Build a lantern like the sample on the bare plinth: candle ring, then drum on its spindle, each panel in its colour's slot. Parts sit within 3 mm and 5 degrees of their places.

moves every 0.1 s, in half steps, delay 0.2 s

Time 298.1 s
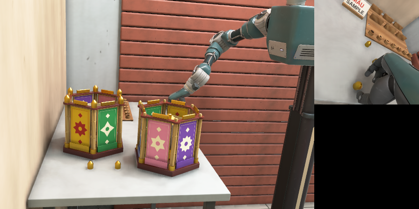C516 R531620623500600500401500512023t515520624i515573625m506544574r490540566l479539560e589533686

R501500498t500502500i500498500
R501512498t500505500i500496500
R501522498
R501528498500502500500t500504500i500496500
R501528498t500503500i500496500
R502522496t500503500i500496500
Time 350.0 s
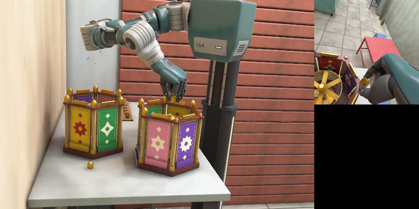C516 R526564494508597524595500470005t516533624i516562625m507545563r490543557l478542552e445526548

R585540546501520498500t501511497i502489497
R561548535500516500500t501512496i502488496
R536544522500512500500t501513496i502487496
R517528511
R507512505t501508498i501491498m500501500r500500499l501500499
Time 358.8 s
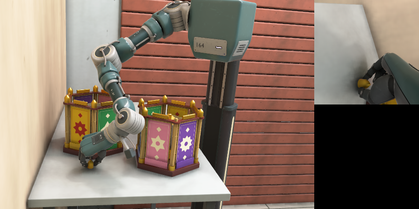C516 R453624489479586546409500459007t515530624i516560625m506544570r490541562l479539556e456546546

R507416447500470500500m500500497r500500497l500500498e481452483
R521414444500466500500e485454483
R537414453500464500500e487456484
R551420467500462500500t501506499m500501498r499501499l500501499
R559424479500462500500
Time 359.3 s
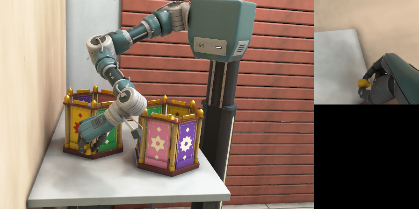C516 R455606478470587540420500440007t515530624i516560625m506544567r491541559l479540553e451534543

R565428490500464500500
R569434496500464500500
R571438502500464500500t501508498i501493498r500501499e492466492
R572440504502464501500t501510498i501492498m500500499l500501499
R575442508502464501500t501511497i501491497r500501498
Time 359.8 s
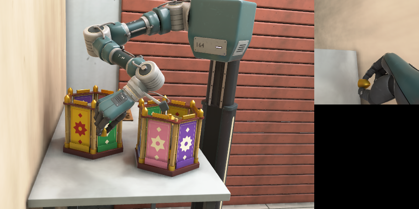C516 R472586474457587526447499415008t515530624i516560625m506545565r490542558l478541553e449526541

R577446508501464498500t501509498i501492498m500500498l500501499
R578448511501464498500t501505499i501494499m500500499
R581452514500464500500t501507498i501493498
R585456519500462500500t501505499i501494498m500500501r500500501l501499501e507478479
R590462523500462500500e511480474
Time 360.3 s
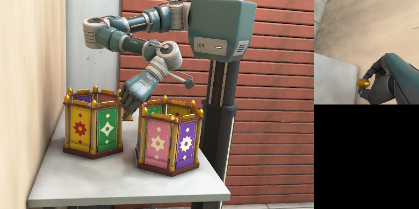C516 R488574476452587513474500404007t515530624i516560626m507545563r490542556l478542551e449520538

R594474529500464500500e518490468
R599486533500464500500t500506498m500500501e524502464
R596508536502466501500e526512463
R586526538502470501500
R565540532501476498500t500506499
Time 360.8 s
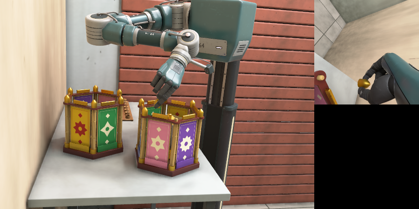C516 R513567483450586495509499400007t515530624i516560625m507545565r490542558l479541552e454518529

R541540522501482498500
R519528512i501493498
R508510506500496500500i501494498
hold
hold
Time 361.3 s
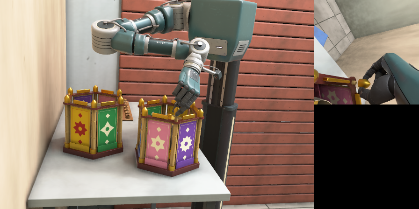C516 R523575488452587489523500403008t515530624i516560625m507545565r490542558l479541552e458524527

R503500499
R501504498
R499508497501500503500
R501508498
R503508499
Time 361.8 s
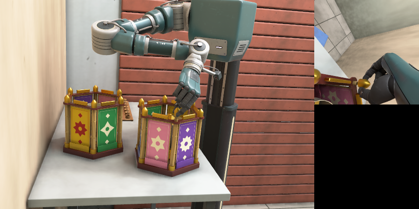C516 R522575488451587489523500403008t515530624i516560625m507545565r490542558l479541552e458524527

R503510499
R502510501
R502510501
R502508501
R503510499
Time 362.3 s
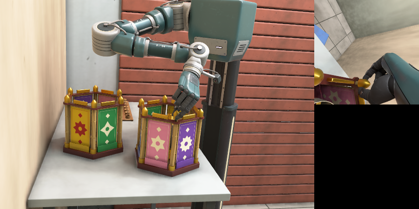C516 R522578488451586489523500403008t515530624i516560625m507545565r490542558l479541552e458525527

R504508500
R504506502
hold
hold
hold
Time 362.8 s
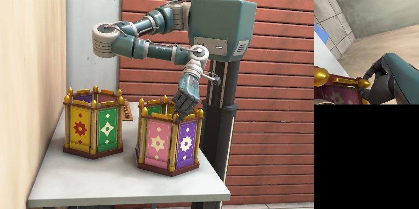C516 R522579488451586489523500403007t515530624i516560625m507545565r490542558l479541552e458526527

hold
Rt501505499i500496499
R503498499t500502500i500499500
Rt500499500i500501500
R503496499t500498500i500501500
Rt500498500i500502500
R504492502t500498500i500503500e500488496
R504474502t500495500i500507500m500500501r500499501l500500501
R504452502t500491500i499511500m500501503r500500503l500500503
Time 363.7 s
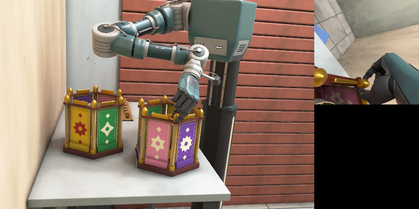C516 R522579487451586489523500403011t515527624i516562625m507545565r490542558l479541552e458526527

R502432501t500493500i499510500m500499506r500500504l500499503
R502420501m500499507r500499503l500500503
R503412499r500500502l500500502e500452489
R504414500m500500503r500500502l500500502e499436487
R504444500r500500502e498444490
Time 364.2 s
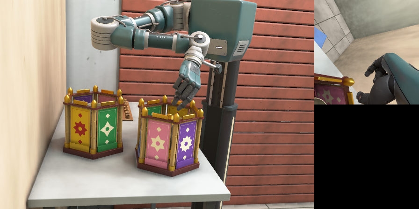C516 R522564487451586489523500403024t515519624i515574625m507544572r490541562l478541556e457517525

R504478502r500500502l500500501e499474497
Rr500500502l500500501
hold
Rr500499501
Rr500499501l501499501
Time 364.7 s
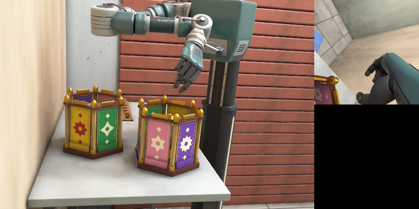C516 R522555487451586489523500403025t515519624i515574625m507544574r490541565l478540558e457510524

R502498486
R497492460
R491488438
R489486428
R489486424
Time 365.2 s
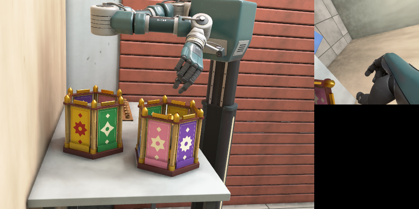C516 R521554481451586489523501403025t515519624i515574625m507544574r490540566l479540559e457509523

R491486423
R491486423e506484492
R491486424
R489486428
R491488433
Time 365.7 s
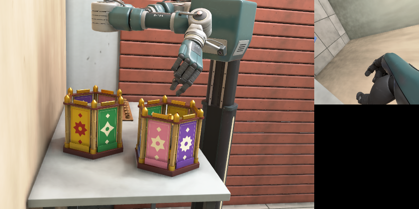C516 R518550461451586489523501403025t515519624i515574625m507544574r490540566l479540559e459505521

R494490452
R500494478
hold
hold
R502500501
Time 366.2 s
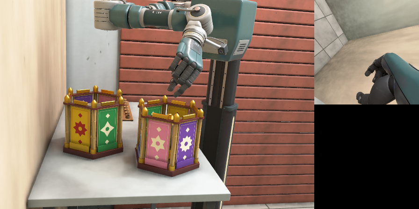C516 R517548451451586489523501403025t515519624i515574625m507544574r490540566l479540559e461505519

hold
hold
hold
hold
hold
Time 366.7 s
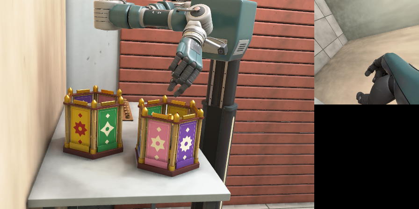C516 R516548450451586489523500403025t515519624i515574625m507544574r490540566l479540559e461505519

hold
hold
hold
hold
hold
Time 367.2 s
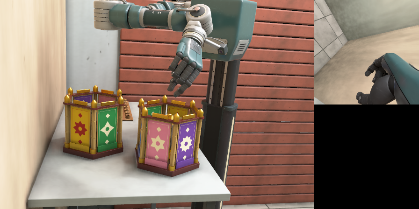C516 R516548451451586489523500403025t515519624i515574625m507544574r490540566l479540559e461505519

done
